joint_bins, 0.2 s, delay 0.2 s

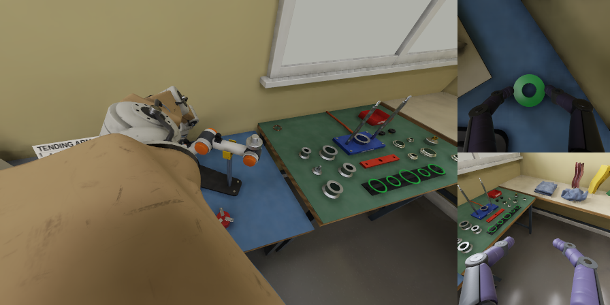R joints 140 64 -125 120 -45 -18 -139, 529 -341 448, 85 15 -51, 17 -99 0, 66, tips 0 -42 146, 0 41 147. L joints 51 68 -121 40 -42 13 -54, 101 771 4, -30 30 -91, 71 71 0, 52, tips 0 26 146, 0 -42 146. Torso joints 545. Base. Head 60 47. Camera 57 69 662, 34 59 -73, 87 -50 0

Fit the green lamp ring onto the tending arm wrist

128 128 128 128 128 128 128 134 128 128 128 128 128 128 139 138 129 141 120 119 123 73 128 128 128 128 128 128 128 128 128 128 128 128
